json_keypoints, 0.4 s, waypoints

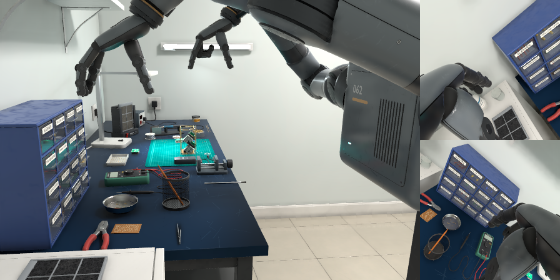R 382 -471 415, 0 0 -100, 100 0 0, 71, tips 17 -13 122, 29 105 124, 6 44 75, -13 40 67. L 598 -102 384, 0 0 -100, -100 0 0, 96, tips 17 13 122, 29 -106 123, 6 -107 125, -18 -107 121. Camera 491 606 454, -10 -97 -24, -100 10 1
{"right": {"points": [382.5, -470.9, 534.8, 337.0, -470.8, 414.8, 427.9, -470.8, 414.8], "thumb": [16.8, -13.0, 121.8], "index": [29.0, 104.9, 123.5], "middle": [5.6, 44.0, 75.2], "ring": [-13.1, 40.2, 67.1]}, "left": {"points": [598.1, -102.1, 504.0, 540.1, -102.1, 384.0, 656.1, -102.1, 384.0], "thumb": [16.8, 12.6, 122.0], "index": [29.1, -106.0, 123.5], "middle": [5.6, -106.9, 124.6], "ring": [-18.0, -107.0, 121.0]}}

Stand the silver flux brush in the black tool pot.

{"right": {"points": [382.5, -470.9, 575.8, 337.0, -470.9, 455.9, 427.9, -470.9, 455.8], "thumb": [16.8, -12.7, 121.9], "index": [29.1, 105.9, 123.5], "middle": [5.6, 44.0, 75.0], "ring": [-13.0, 40.3, 67.7]}, "left": {"points": [598.0, -102.3, 545.2, 540.0, -102.3, 425.2, 656.0, -102.2, 425.2]}}
